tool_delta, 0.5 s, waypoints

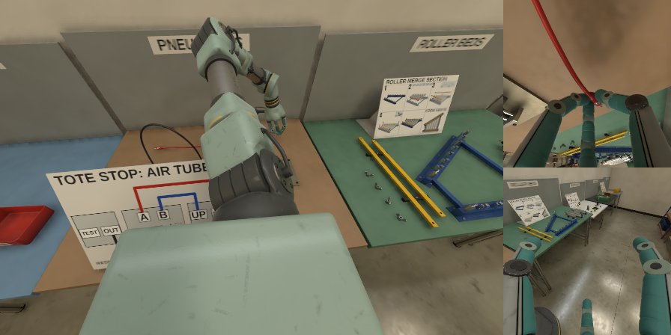R 327 131 -413, 79 35 50, 36 40 -84, 142, tips 0 -82 147, 71 41 147, -71 41 147. L 131 502 664, 29 96 2, -10 1 99, 6, tips 0 22 145, 4 -2 146, -6 -1 147. Base. Head 85 49. Camera 579, 0 76 65, 100 0 0

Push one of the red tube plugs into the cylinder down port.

R500502501500500500500 L508415432493566514514t500481491i474514479m529514477 B500500500
